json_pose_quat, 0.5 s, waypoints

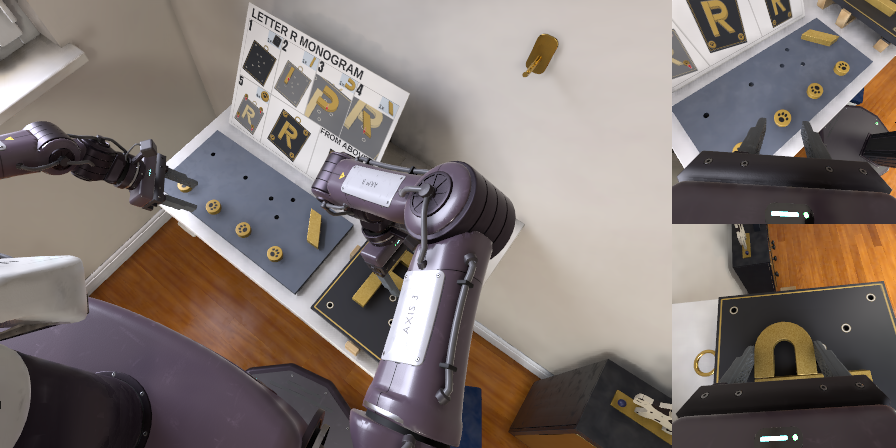R 453 -165 51, -14 -54 -83, -97 26 0, 82. L 424 328 71, 32 -55 -77, -86 -50 0, 50. Base. Camera 124 -172 906, 39 20 -90, 41 -91 -2
{"right": {"position": [0.453, -0.165, 0.051], "rotation": [0.229, 0.583, -0.759, 0.177], "gripper": 0.082}, "left": {"position": [0.424, 0.328, 0.071], "rotation": [0.168, 0.817, -0.469, 0.292], "gripper": 0.050}, "base": [0.000, 0.000, 0.000]}

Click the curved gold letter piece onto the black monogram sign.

{"right": {"position": [0.453, -0.165, 0.044], "rotation": [0.230, 0.583, -0.759, 0.177], "gripper": 0.097}, "left": {"position": [0.423, 0.328, 0.071]}}
